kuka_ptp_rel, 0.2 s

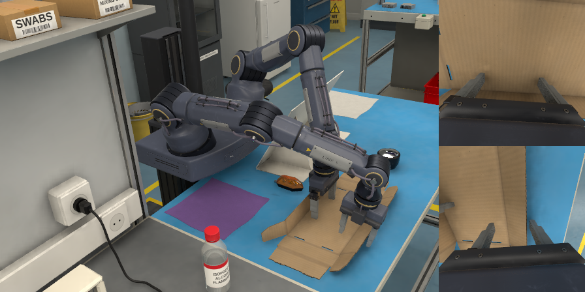R joints 0 86 16 32 -36 78 -75, 635 -119 31, -17 0 -98, 98 4 -17, 70. L joints -26 71 -6 83 -22 37 44, 483 -19 15, 0 0 -100, 3 -100 0, 109. Torso joints 587. Base. Camera 1032 -1103 880, -59 66 -47, 77 63 -8

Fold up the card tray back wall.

R: PTP_REL {A1 0.46, A2 -1.57, A3 -0.13, A4 2.92, A5 -0.02, A6 -0.86, A7 0.70}
L: GRIP(110.0)
